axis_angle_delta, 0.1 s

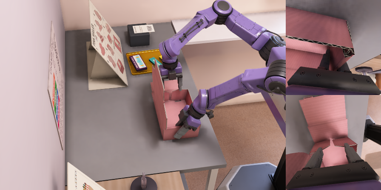R 522 -222 83, -7 11 -99, -100 -3 7, 69. L 537 1 33, 51 1 -86, -3 100 0, 24. Camera 804 992 1186, -9 -73 -68, -99 13 0

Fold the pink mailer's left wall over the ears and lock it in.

right position: 0.1 0.0 -0.5; rotation: 0.00 0.99 -0.10 0.4; gripper: 7.0
left position: 0.0 0.0 -0.1; rotation: 0.85 -0.03 0.53 0.3; gripper: 3.1
